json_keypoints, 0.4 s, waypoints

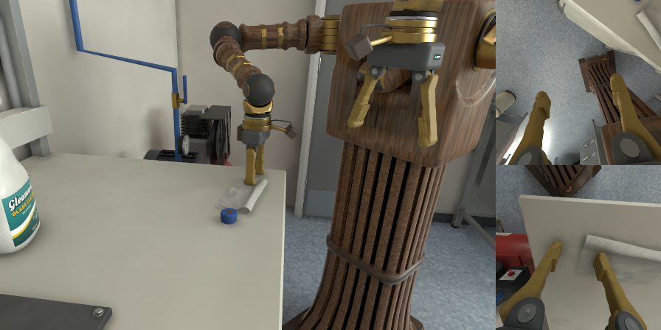R 405 -147 897, 1 0 -100, 83 55 1, 55. L 428 186 1102, 0 0 -100, 0 -100 0, 100. Camera 889 425 1230, -58 -72 -38, -79 62 3
{"right": {"points": [403.8, -147.2, 1017.5, 373.2, -167.8, 897.3, 435.9, -126.4, 897.7]}, "left": {"points": [428.5, 186.1, 1222.1, 428.3, 126.3, 1102.0, 428.1, 246.3, 1102.2]}}

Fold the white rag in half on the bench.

{"right": {"points": [384.9, -112.9, 1015.8, 348.1, -121.7, 895.9, 421.2, -104.4, 895.7]}, "left": {"points": [428.6, 186.1, 1221.7, 428.6, 126.4, 1101.6, 428.5, 246.4, 1101.8]}}
